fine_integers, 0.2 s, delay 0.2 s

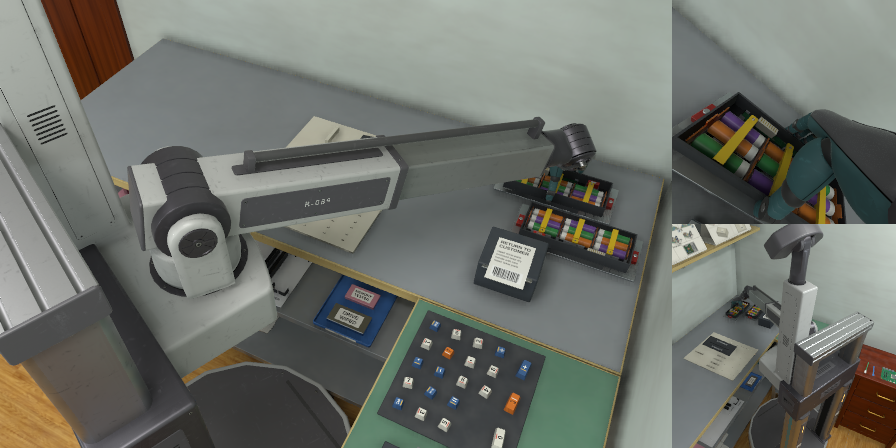R 896 -118 27, -1 0 -100, 91 42 0, 93, tips 16 -10 122, 23 103 119, 5 99 123, -11 99 119, -28 94 102. Base. Camera -142 -660 1030, 40 55 -73, 80 -60 -2
89589,-11820,2669,-16817,-26459,24,9310,1578,-975,12172,2259,10294,11928,499,9868,12286,-1124,9903,11918,-2834,9438,10217,0,0,0

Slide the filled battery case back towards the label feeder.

89594,-11993,2522,-16802,-26469,58,9310,1506,-1454,11970,2270,10820,11683,499,10466,12307,-1107,10521,11913,-2834,9922,9978,-3,6,4
